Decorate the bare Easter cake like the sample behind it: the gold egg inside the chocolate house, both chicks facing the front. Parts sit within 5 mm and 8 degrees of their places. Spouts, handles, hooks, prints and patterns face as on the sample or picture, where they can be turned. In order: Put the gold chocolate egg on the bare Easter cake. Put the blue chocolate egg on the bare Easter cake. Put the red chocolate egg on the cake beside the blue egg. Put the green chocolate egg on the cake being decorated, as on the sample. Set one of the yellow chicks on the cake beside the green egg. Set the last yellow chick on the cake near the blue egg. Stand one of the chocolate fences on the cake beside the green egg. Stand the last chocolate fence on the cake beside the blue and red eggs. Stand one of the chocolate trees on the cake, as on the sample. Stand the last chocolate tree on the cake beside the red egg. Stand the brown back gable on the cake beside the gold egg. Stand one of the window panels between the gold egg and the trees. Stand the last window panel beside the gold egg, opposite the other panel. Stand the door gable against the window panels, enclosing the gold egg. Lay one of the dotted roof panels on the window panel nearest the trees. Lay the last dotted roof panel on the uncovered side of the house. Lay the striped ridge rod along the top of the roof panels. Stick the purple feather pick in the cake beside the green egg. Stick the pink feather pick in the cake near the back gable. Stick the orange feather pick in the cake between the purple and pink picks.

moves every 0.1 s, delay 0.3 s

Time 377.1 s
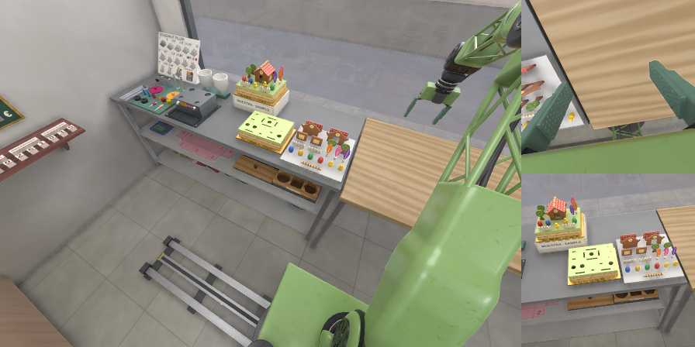C552 R676632433500600500588500453104e622517345

hold
B500500504
B500500516
B500500531
B500500546
B500500557
B500500566
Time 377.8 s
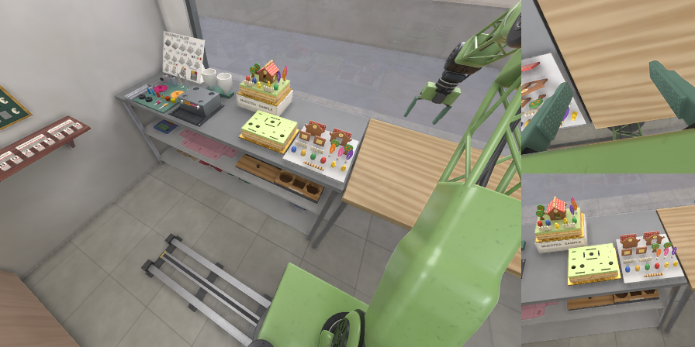C552 R676632433500600500588500453104e622517345

B500500570
B500500571
B500500568
B500500562
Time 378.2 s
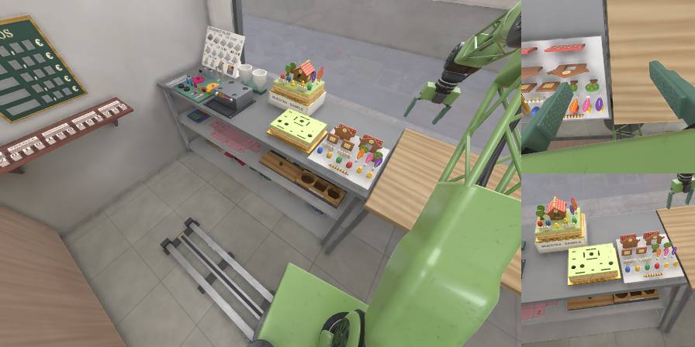C552 R676632433500600500588500453104e625517343

B500500552
B500500539
B500500524
B500500510
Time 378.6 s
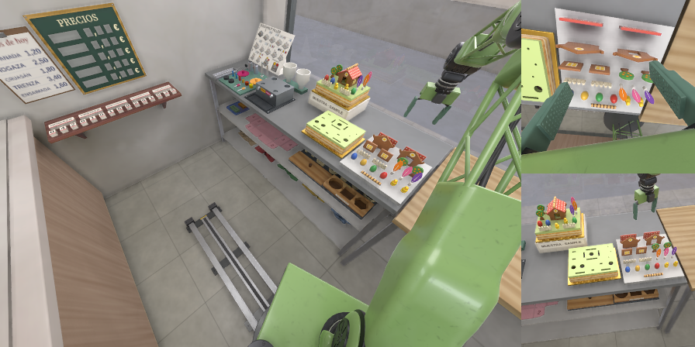C552 R676632433500600500588500453104e625517344

hold
hold
hold
hold
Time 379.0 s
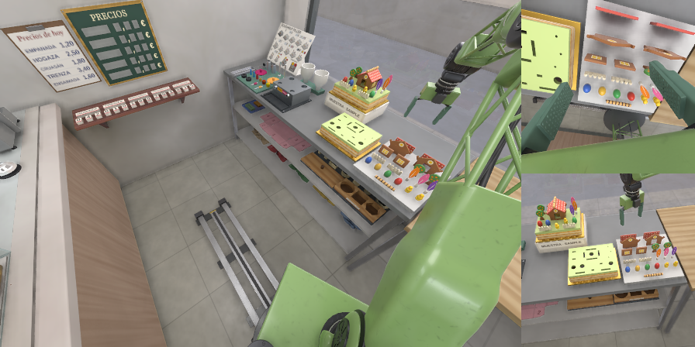C552 R676632433500600500588500453104e622517345

R495501495500501500500
R489502489500503500500
R478503480500506500500
R469506472500509500500
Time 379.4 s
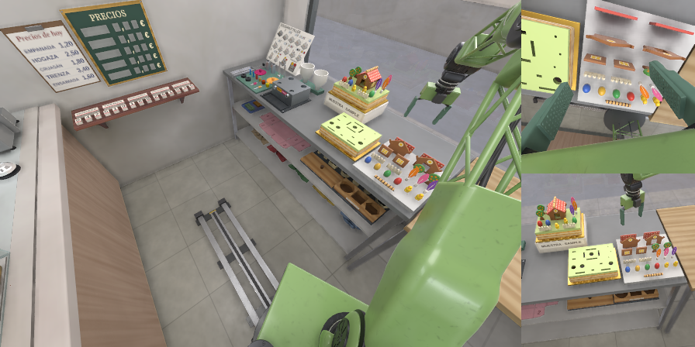C552 R676632433500600500588500453104e622517345

R462506465500510500500
R460506463500511500500
R459507462500511500500
R459507462500511500500
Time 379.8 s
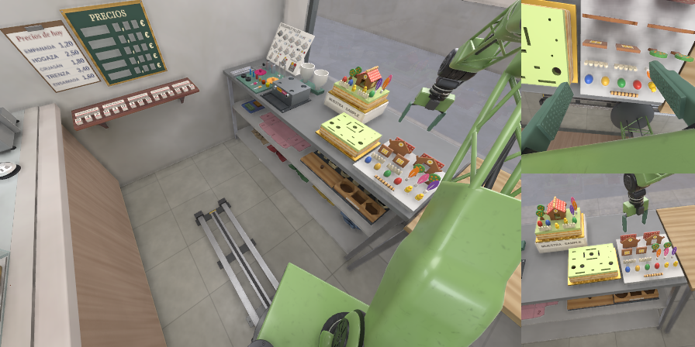C552 R665635423500600500583500444104e617510341

R462507464499510501500
R466506468499509501500
R475505477499507500500
R484502486500504500500
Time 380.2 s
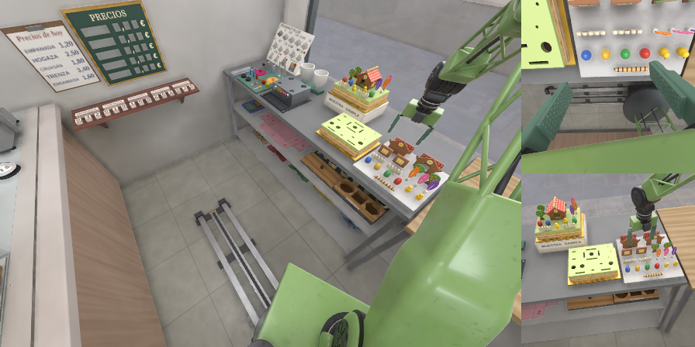C552 R648638407501600501573500431104e608498332

R493502494500502501500
hold
hold
R500500500
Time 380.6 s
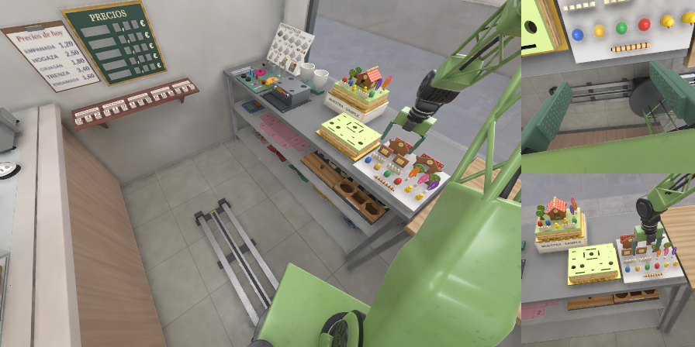C552 R638640398500600500566500425104e602493327

R500501500
R502506502
R504513505500501500460
R507526510500502500460
R509538513500503500460
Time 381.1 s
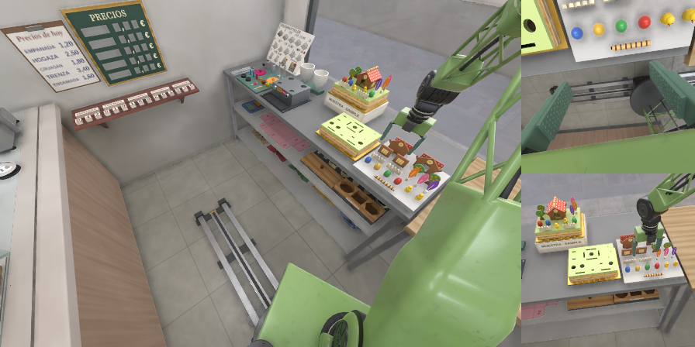C552 R638640398500600500566500425104e602493327

R510548516500504500460
R509550515500504500464
R508549512500504500500
R507545509500504499500
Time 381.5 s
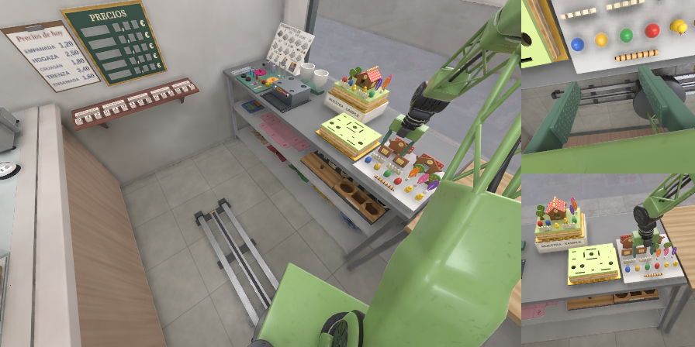C552 R641653402500600500563500423069e606500334

R504532505
R501520502500501500500
R500508500
hold
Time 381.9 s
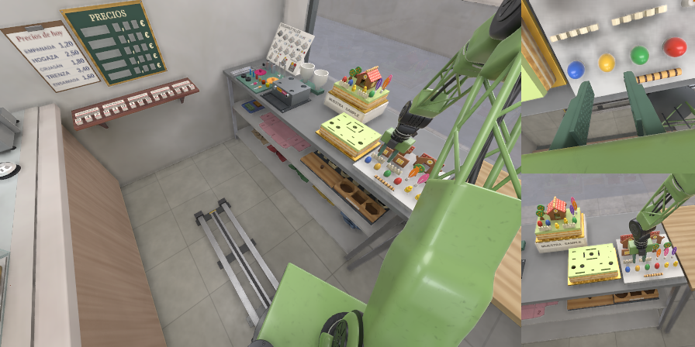C552 R644673407500600499559499419040e613514347

hold
hold
R500507500
R500515500
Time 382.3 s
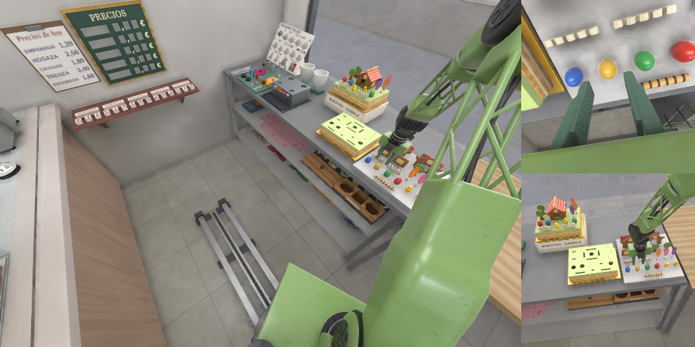C552 R645676407500600500558500419040e615518350

R501525501
R501530501
R500526500
R500517500
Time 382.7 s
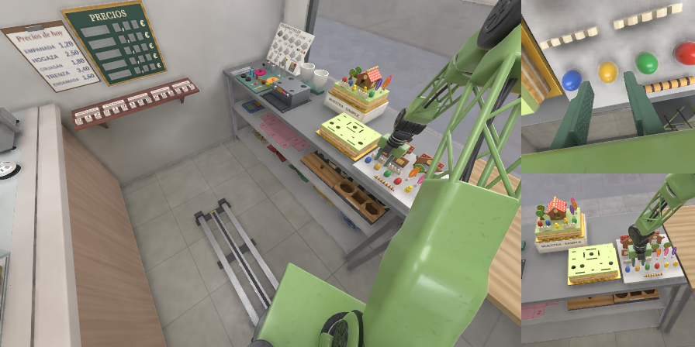C552 R645681407500600499558500419040e615519352

R500507499
R500502500
hold
R500500500501500500487
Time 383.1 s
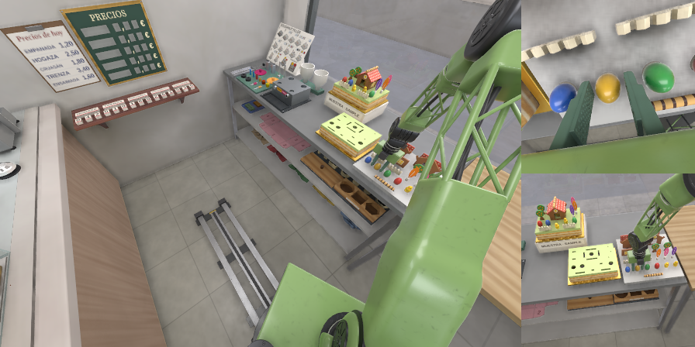C552 R645690408500600499558500419040e618526357

hold
hold
hold
R500499501
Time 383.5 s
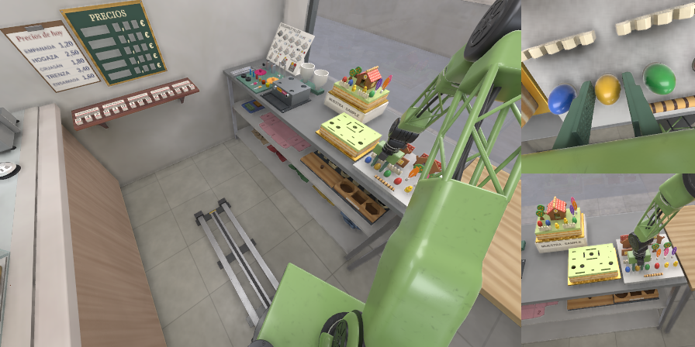C552 R645691407500600500558500419030e618527357

R500494500
R500488500
R500481500
R500476501
R499475505
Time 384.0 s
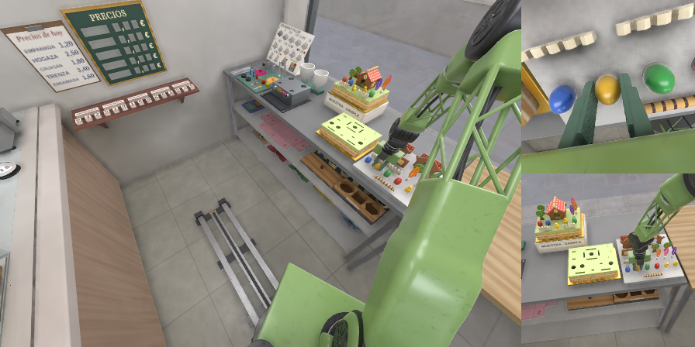C552 R645690408500600500558500419029e618526356

R498476511
R495479523
R494481535
R492484545
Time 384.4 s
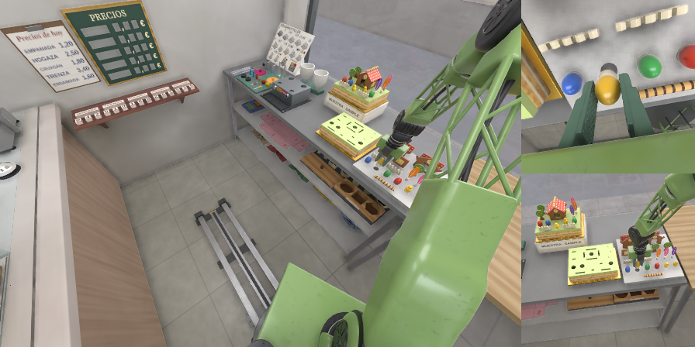C552 R645680409500600501558500419029e616520352

R491488549
R491491551
R491494552
R492496553
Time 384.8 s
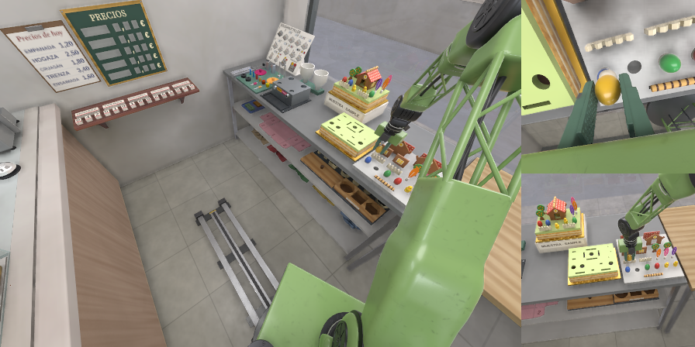C552 R642672422500600500558500419029e611520355

R491498553
R491500552
R491502551
R492505547
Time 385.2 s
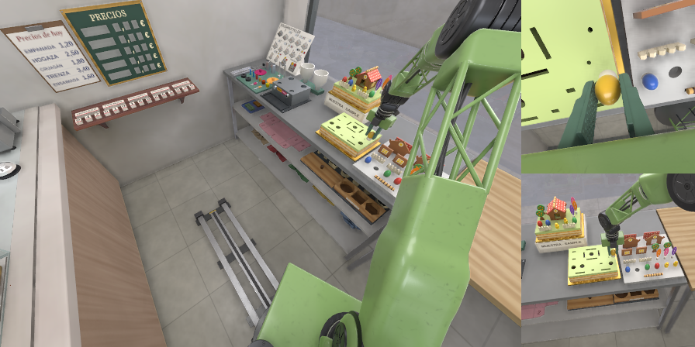C552 R638668445500600500558500419029e606529364

R493507540
R495508528
R498508516
R500505506
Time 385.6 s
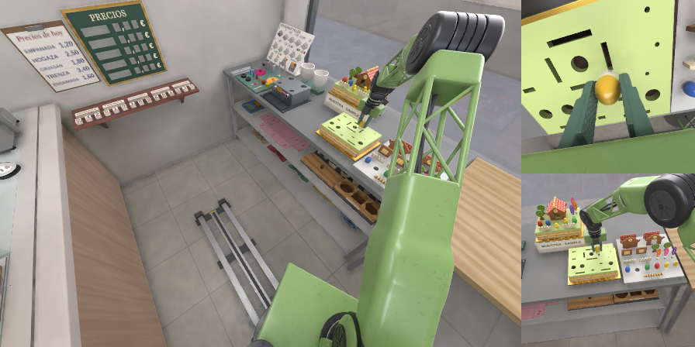C552 R635669466500600500558500419029e603542375

hold
hold
hold
R500504500
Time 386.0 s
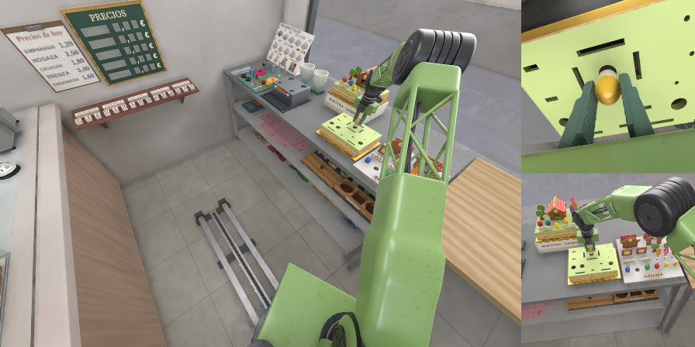C552 R633672475500600500558500419029e602550380

R500508500
R501509500
R501507500
R500506500
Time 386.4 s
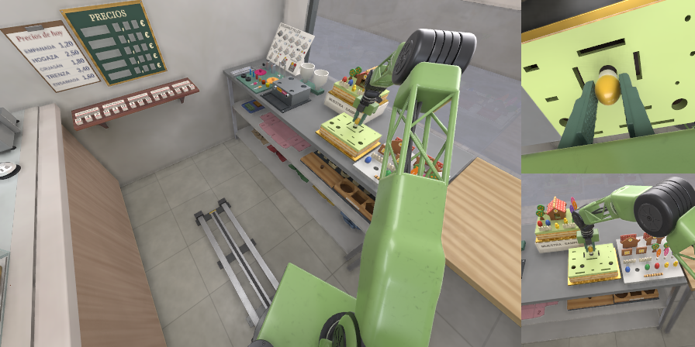C552 R633672475500600500558500419029e602550380

R500507500
R500507500
R500507500
hold
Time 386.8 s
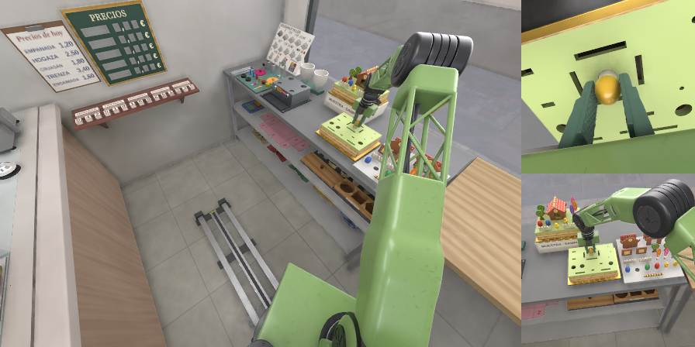C552 R633675475500600500558500419029e603552381

hold
hold
R500500500500500500508
hold
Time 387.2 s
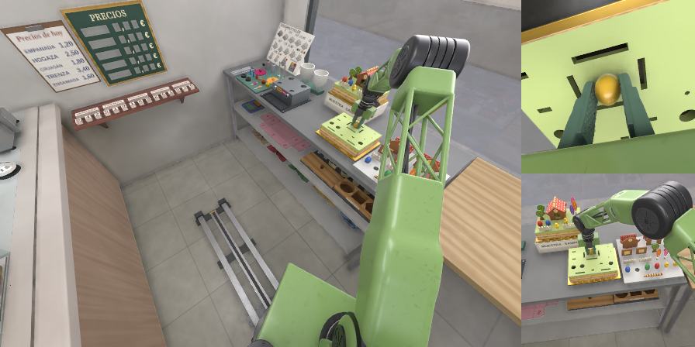C552 R633678475500600500558500419029e603553382

hold
hold
R500497500
R500492500
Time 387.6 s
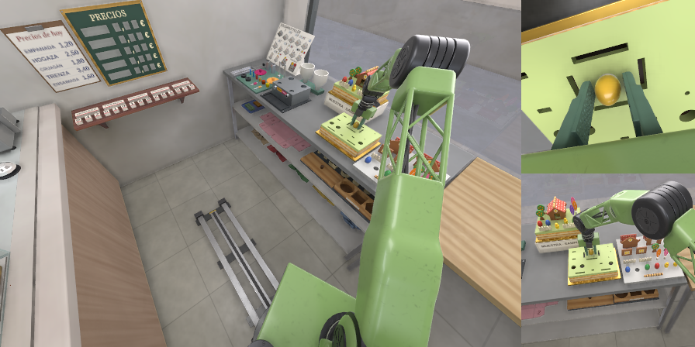C552 R633678475500600500558500419037e603553382

R500484499
R500477498
R500476494500500500503
R501480488
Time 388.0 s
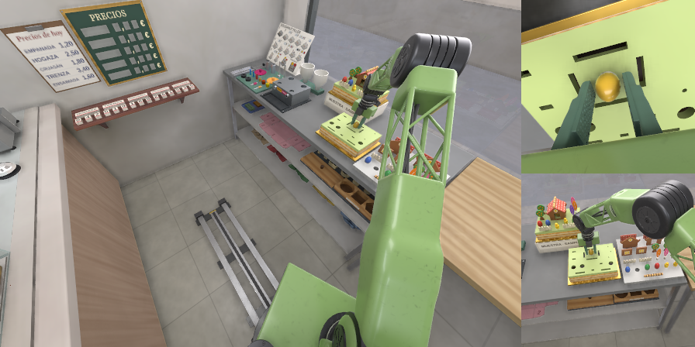C552 R633676475500600500558500419037e603553381

R502485477
R503491466
R503495457
R503500452
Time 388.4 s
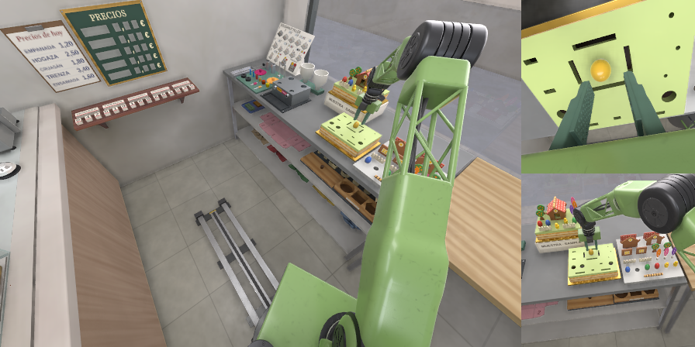C552 R634667471500600500558500419040e602545377

R502504450
R503508449499500500500
R503511450
R503513451
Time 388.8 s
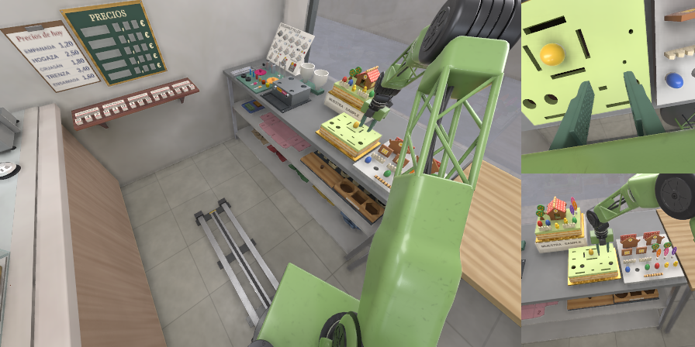C552 R635666452500600501558501419040e603532368

R503514454
R503515459
R502515470
R501513482
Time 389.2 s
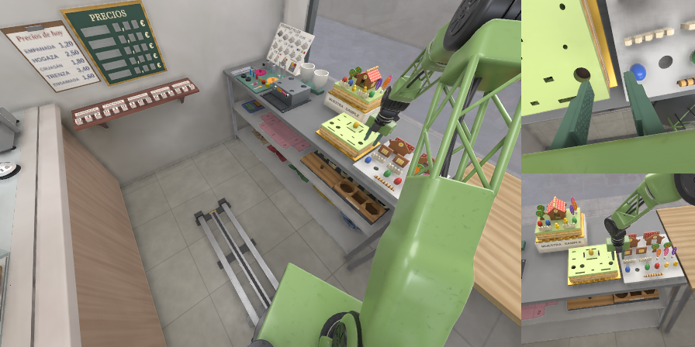C552 R636671430500600500558500419040e606523359

R501509492
R500503497
hold
R500500500
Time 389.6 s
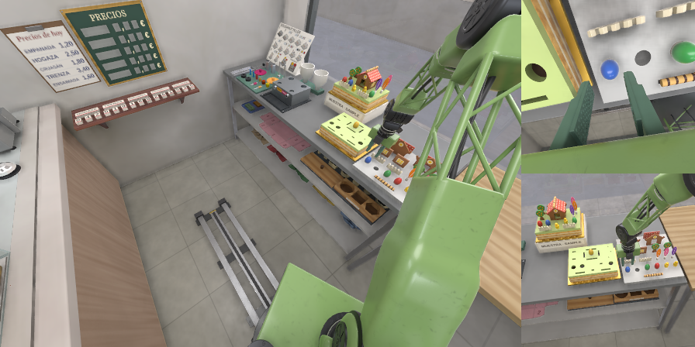C552 R637677419500600500558500419040e608520356

hold
R500504500
R500510500
R500519500
R500527500
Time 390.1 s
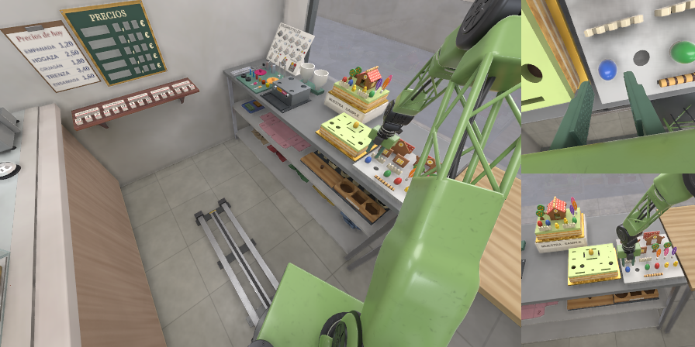C552 R637677419500600500558500419040e609521356

R500528501
R500521500
R500510500
R500504500
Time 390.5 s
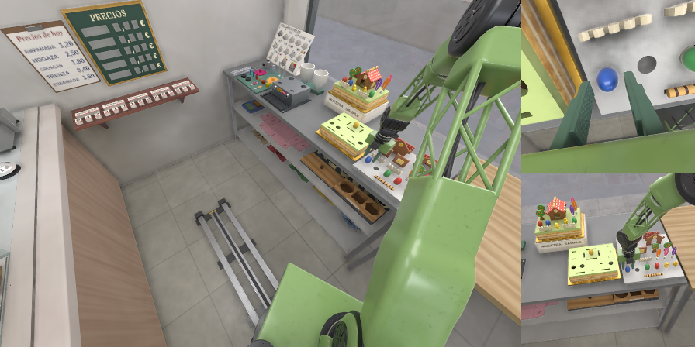C552 R637686419500600500558500419040e610525360

hold
hold
R500499500500500500487
R500500500
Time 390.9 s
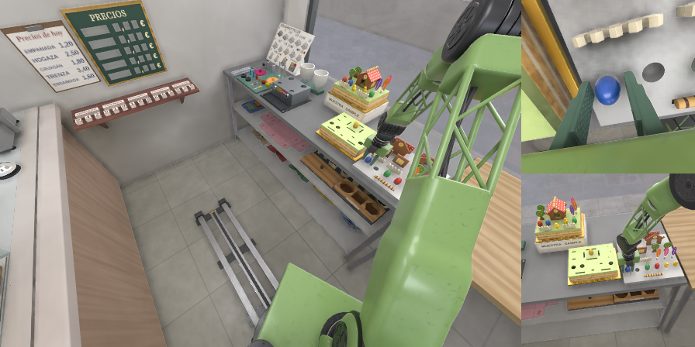C552 R637691419500600500558500419040e612530362

hold
hold
R500497500
R500491500
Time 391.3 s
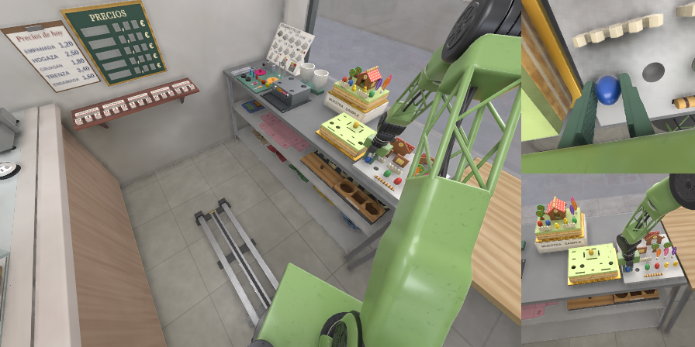C552 R637690419500600500558500419029e612530362

R500484500
R499477502
R497472507
R493469513
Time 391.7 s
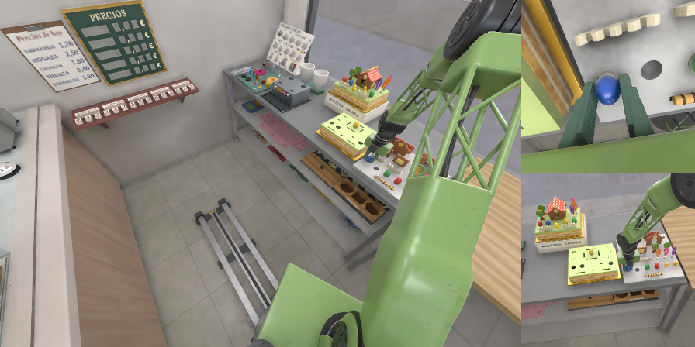C552 R637688419500600500558500419029e611528362

R488471522
R484474533
R479480542
R477486546
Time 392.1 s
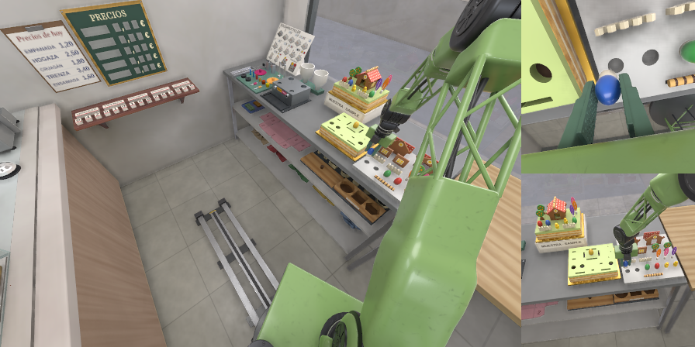C552 R635676423500600500558500419029e608522358

R476491548
R476494549
R476499549
R475502549
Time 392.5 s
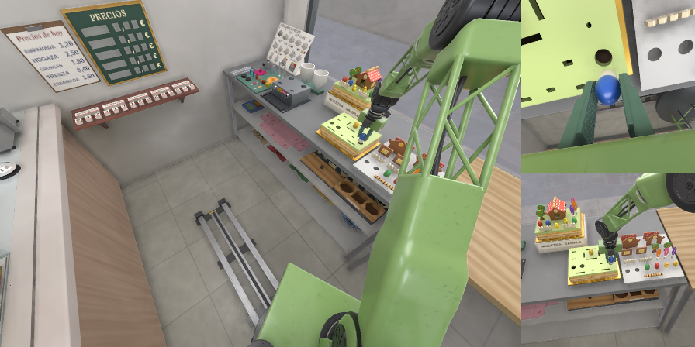C552 R627668438500600500558500419029e600523362

R477506546
R479509543
R484510533
R489511520
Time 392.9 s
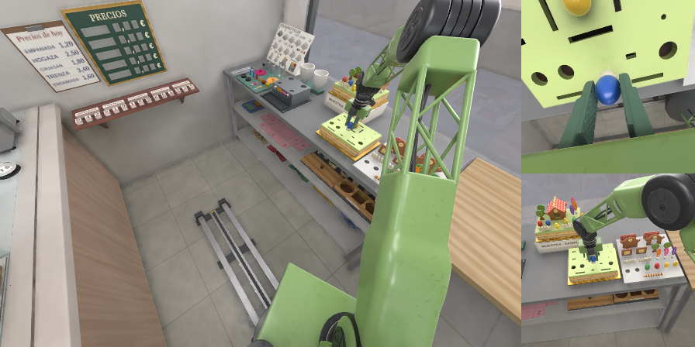C552 R615667462500600499558499419029e592533372

R495508509
hold
hold
hold
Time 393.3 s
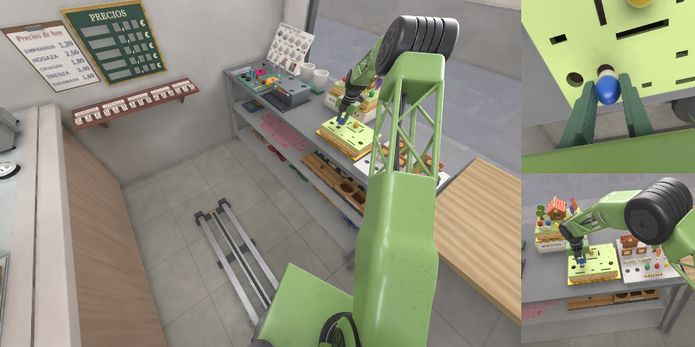C552 R609672474500600499558499419029e588544380

hold
R501504501
R501507501
R501509500
R500506499
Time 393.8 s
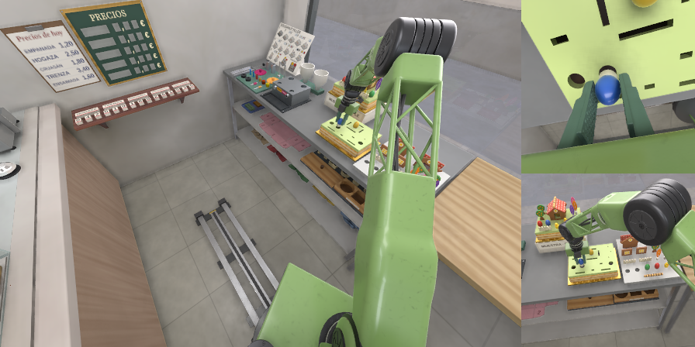C552 R609672474500600500558500419029e588545381

R500506500
R500507500
R500508500
R500507500
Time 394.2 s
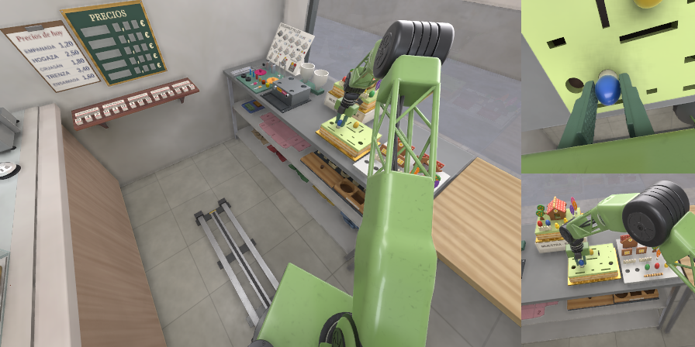C552 R609675475500600500558500419029e588546382

hold
R500501500
hold
hold
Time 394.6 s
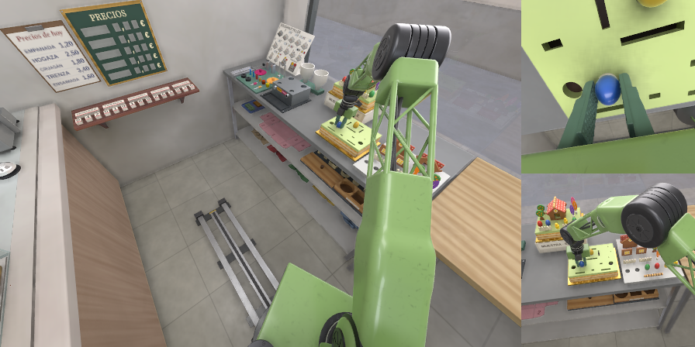C552 R609678475500600500558500419029e588548383

R500500500500500500508
hold
hold
hold
R500497500
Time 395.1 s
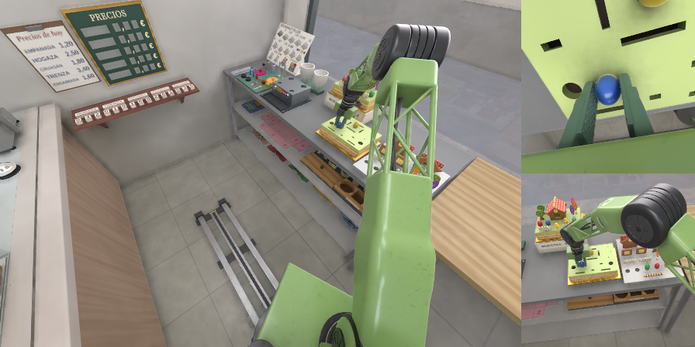C552 R609678475500600500558500419030e588548383

R500490500
R500482499
R501477498
R505477491500502500503
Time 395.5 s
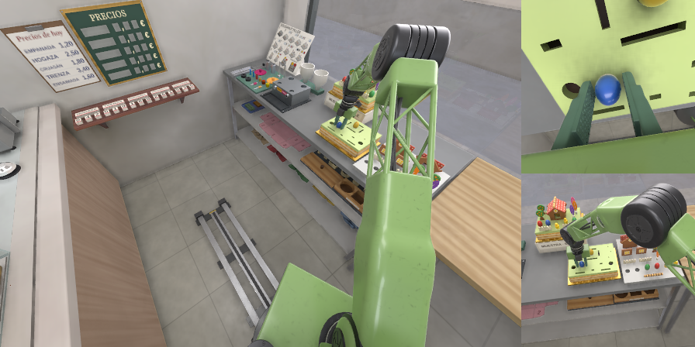C552 R609678475500600500558500419037e588548383

R511480481500503499500
R518484470501507499500
R524488460501512498500
R527492454501516497500
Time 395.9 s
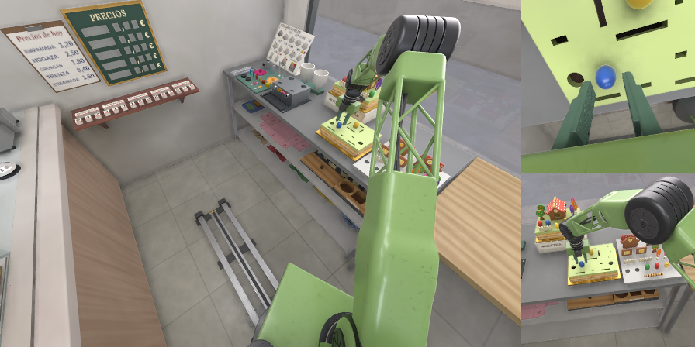C552 R610669473500600500558500418037e588542379

R528495452501518497500
R528498452501518497500
R529499451501518496500
R528501451500518496500
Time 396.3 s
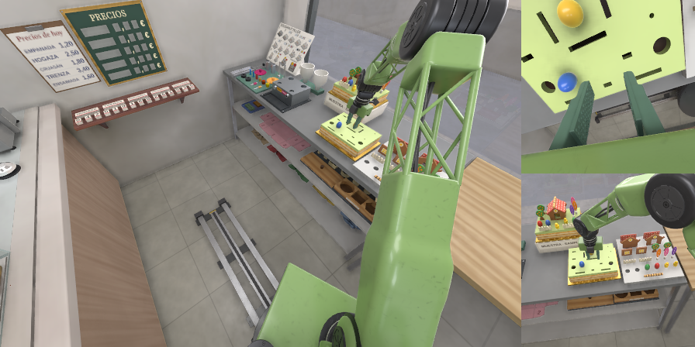C552 R618664460503600501547500411040e593529369

R529502451500518496500
R529504451500519496500
R529505450500519496500
R528507450499518497500
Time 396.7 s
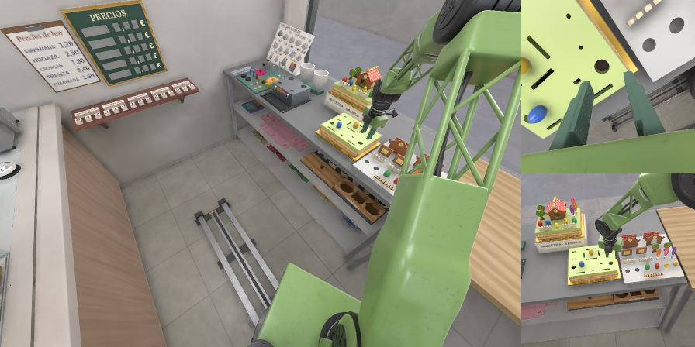C552 R632664436509600502517500402040e599519358

R528507451499518497500
R528509451499518496500
R528511451498518496500
R526514454498515497500
